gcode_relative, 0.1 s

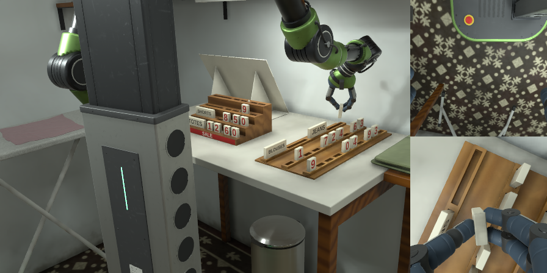R 686 -224 978, 33 11 -94, 31 -95 0, 5, tips 0 -10 144, 12 13 146, -12 12 146. L 92 221 773, 2 0 -100, -100 9 -2, 126, tips 0 75 145, 12 -74 147, -12 -74 147. Base. Camera -772 -704 1398, 75 57 -33, 59 -81 -7

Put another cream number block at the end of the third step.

T1 G91 G1 X-1.8 Y8.6 Z3.0 A-0.6 B-0.8 C7.3 S0.0
